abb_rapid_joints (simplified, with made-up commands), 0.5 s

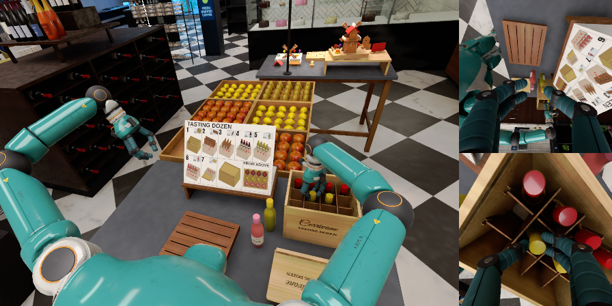R joints 90 52 -80 69 94 -84 80, 575 -246 188, 2 -3 -100, 71 -70 3, 17, tips 0 -16 145, 12 17 146, -12 18 146. L joints 114 91 -90 87 -42 89 23, 436 316 426, 1 -49 -87, 100 1 1, 26, tips 0 22 146, 12 -21 147, -12 -21 147. Torso joints 485. Base. Camera -84 -209 902, 73 31 -61, 31 -94 -11
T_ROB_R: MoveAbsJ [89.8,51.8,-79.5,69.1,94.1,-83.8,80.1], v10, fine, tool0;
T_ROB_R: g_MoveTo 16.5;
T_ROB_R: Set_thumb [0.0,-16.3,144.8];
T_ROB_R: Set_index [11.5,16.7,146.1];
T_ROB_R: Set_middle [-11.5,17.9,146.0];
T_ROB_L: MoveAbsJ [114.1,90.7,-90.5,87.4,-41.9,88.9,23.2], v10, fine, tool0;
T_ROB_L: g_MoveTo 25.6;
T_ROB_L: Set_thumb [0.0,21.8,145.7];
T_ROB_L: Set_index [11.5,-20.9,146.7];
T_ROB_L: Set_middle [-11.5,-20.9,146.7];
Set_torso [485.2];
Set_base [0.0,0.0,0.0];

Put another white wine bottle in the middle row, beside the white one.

T_ROB_R: MoveAbsJ [89.7,51.8,-79.5,69.0,94.0,-83.8,80.0], v10, fine, tool0;
T_ROB_R: g_MoveTo 23.0;
T_ROB_R: Set_thumb [0.0,-19.6,145.0];
T_ROB_R: Set_index [11.5,20.1,146.3];
T_ROB_R: Set_middle [-11.5,21.2,146.1];
T_ROB_L: g_MoveTo 25.9;
T_ROB_L: Set_thumb [0.0,21.7,145.8];
T_ROB_L: Set_index [11.5,-21.3,146.9];
T_ROB_L: Set_middle [-11.5,-21.3,146.8];
Set_base [-0.1,-0.1,0.0];
